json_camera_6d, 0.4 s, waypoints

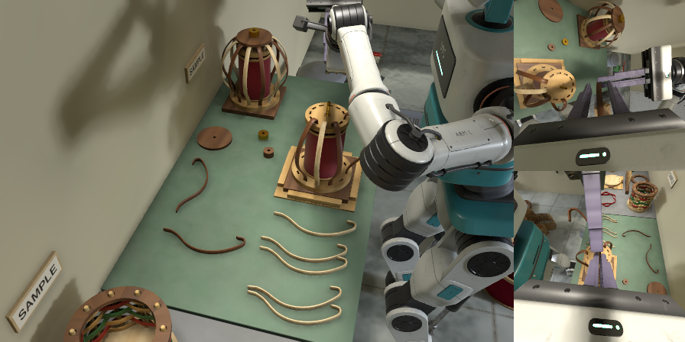R 174 -268 1217, -8 100 -3, -97 -7 25, 5. L 175 -261 1180, 4 3 100, 9 -100 2, 38. Base. Camera 958, -1 -73 -68
{"right": {"position": [0.174, -0.268, 1.217], "rotation": [-0.246, -0.050, -0.968, -0.966, -0.074, 0.249], "gripper": 0.005}, "left": {"position": [0.175, -0.261, 1.180], "rotation": [-0.995, -0.085, 0.045, 0.086, -0.996, 0.023], "gripper": 0.038}, "base": [0.000, 0.000, 0.000]}

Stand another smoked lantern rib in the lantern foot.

{"right": {"position": [0.174, -0.268, 1.217], "rotation": [-0.246, -0.050, -0.968, -0.966, -0.074, 0.249], "gripper": 0.000}, "left": {"position": [0.174, -0.260, 1.180], "rotation": [-0.996, -0.081, 0.040, 0.082, -0.997, 0.016], "gripper": 0.000}, "base": [0.000, 0.000, 0.000]}
